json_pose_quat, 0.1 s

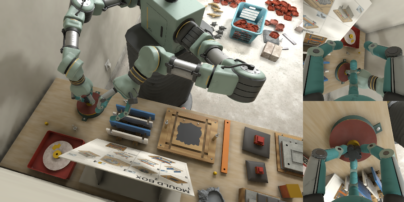R 556 79 72, 0 0 -100, -94 34 0, 31, tips 0 -22 145, 21 12 146, -21 13 145. L 535 294 271, 82 0 -57, 57 0 82, 52, tips 0 34 147, 30 -17 147, -29 -17 147. Base. Camera 595 621 856, -31 -39 -86, -81 58 3
{"right": {"position": [0.556, 0.079, 0.072], "rotation": [0.002, 0.574, -0.819, 0.000], "gripper": 0.031, "thumb": [0.000, -0.022, 0.145], "index": [0.021, 0.012, 0.146], "middle": [-0.021, 0.013, 0.145]}, "left": {"position": [0.535, 0.294, 0.271], "rotation": [0.326, 0.628, 0.625, 0.328], "gripper": 0.052, "thumb": [0.000, 0.034, 0.147], "index": [0.030, -0.017, 0.147], "middle": [-0.029, -0.017, 0.147]}, "base": [0.000, 0.000, 0.000]}

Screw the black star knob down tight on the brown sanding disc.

{"right": {"position": [0.557, 0.079, 0.072], "rotation": [-0.001, 0.256, -0.967, 0.002], "gripper": 0.016, "thumb": [0.000, -0.008, 0.139], "index": [0.000, 0.000, 0.135], "middle": [-0.002, 0.000, 0.135]}, "left": {"position": [0.536, 0.294, 0.271], "thumb": [0.000, 0.035, 0.147]}}
